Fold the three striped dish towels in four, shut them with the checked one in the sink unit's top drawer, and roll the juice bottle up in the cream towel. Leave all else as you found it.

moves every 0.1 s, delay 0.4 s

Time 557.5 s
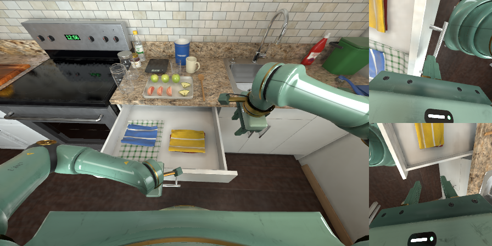C552 R543591316500597524500476597050e611556284 L471645284500598518500518402000e400583285 E500552

L499501519505500500500
L499501522506499500500
L498501527510499501500
L496501531513500501500
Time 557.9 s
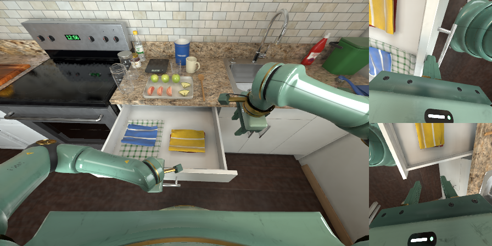C552 R543591316500597524500476597050e611556284 L471645290500597525499525403000e400583285 E500552

L495502535514500500500
L495502538515499500500
L494502539515499501500
L494501539515499501500
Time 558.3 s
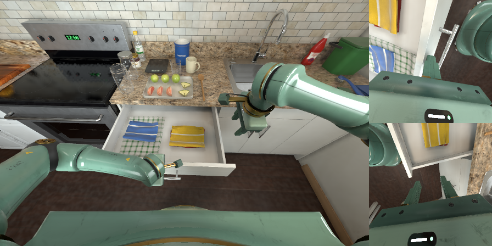C552 R543591316500597524500476597050e611556284 L471645298500594534500534406000e400582286 E500552

L495501537515500500500
L495501537515500500500e502498504
L495501536514499501500e504497505
L495501535513499501500e505498505
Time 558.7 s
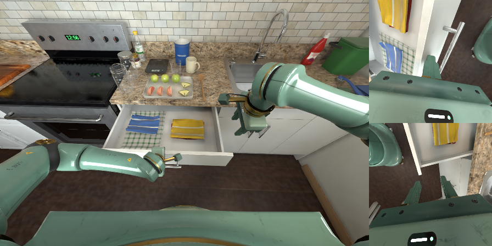C552 R543591316500597524500476597050e611556284 L470646312501585552500552415000e399582285 E500552

L495501534512500500500
L495501533512500500500
L495501533512499500500
L495501533512499500500
